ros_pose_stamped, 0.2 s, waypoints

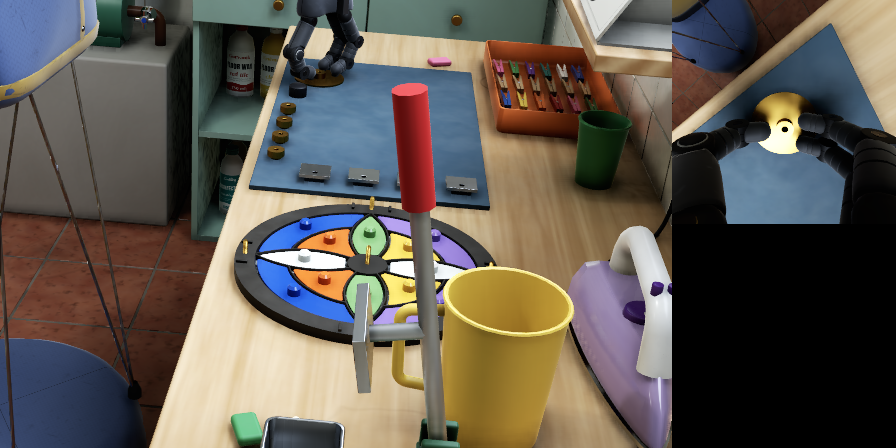R 538 244 857, -1 0 -100, 53 85 0, 30, tips 0 -27 159, 15 25 160, -15 26 160. Base. Camera 869 -1579 1522, -14 88 -46, 98 19 7
pose: {position: {x: 0.5377, y: 0.2437, z: 0.8568}, orientation: {x: -0.277, y: -0.961, z: 0.001, w: 0.004}}
gripper: {position: 0.0301}
thumb: {thumb_x: 0.0000, thumb_y: -0.0271, thumb_z: 0.1588}
index: {index_x: 0.0152, index_y: 0.0253, index_z: 0.1603}
middle: {middle_x: -0.0152, middle_y: 0.0257, middle_z: 0.1601}
base: {forward: 0.0000, left: 0.0000, turn_left: 0.000}

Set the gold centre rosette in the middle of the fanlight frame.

pose: {position: {x: 0.5376, y: 0.2443, z: 0.8554}, orientation: {x: -0.277, y: -0.961, z: 0.001, w: 0.004}}
gripper: {position: 0.0258}
thumb: {thumb_x: 0.0000, thumb_y: -0.0231, thumb_z: 0.1587}
index: {index_x: 0.0152, index_y: 0.0213, index_z: 0.1603}
middle: {middle_x: -0.0152, middle_y: 0.0217, middle_z: 0.1601}
